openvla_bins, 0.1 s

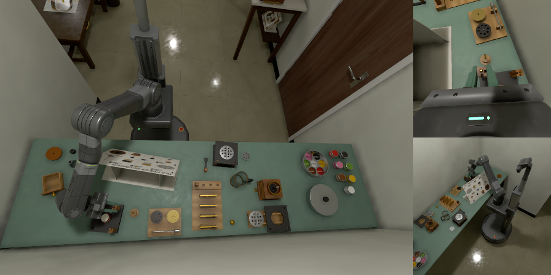R -451 349 951, 50 41 76, -16 91 -39, 19. Base. Camera 2003, 14 -37 -92

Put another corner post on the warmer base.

124 131 137 129 127 126 0 128 128 128
